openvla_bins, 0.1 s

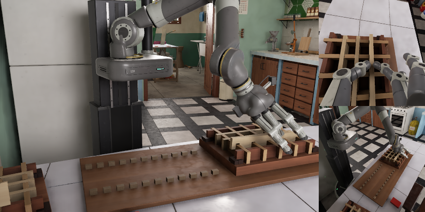R 358 83 917, 59 75 29, 25 17 -95, 5, tips 0 -15 175, 30 95 176, 0 13 177, -30 95 177. Base. Camera 415, 0 -97 -26

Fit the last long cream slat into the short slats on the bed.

128 129 128 129 128 127 0 128 128 128 128 128 128 128 128 128 128 128 128 128 128 128
